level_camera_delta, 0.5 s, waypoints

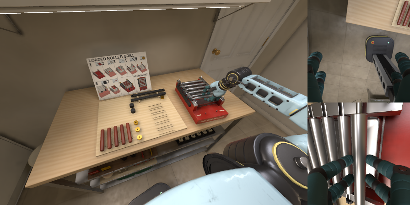R 341 438 484, -11 90 42, 21 43 -87, 16, tips 19 -15 130, 19 18 131, -19 18 131, -19 -15 131. L -440 171 20, 0 100 0, 88 0 48, 112, tips 19 66 131, 19 -66 131, -19 -66 131, -19 66 131. Base. Head -28 46. Camera 559, 0 72 70, 100 0 0

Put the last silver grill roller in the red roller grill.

R500517499500500500485t500509497i500485494m500484493r500514494 L500500500500500500500
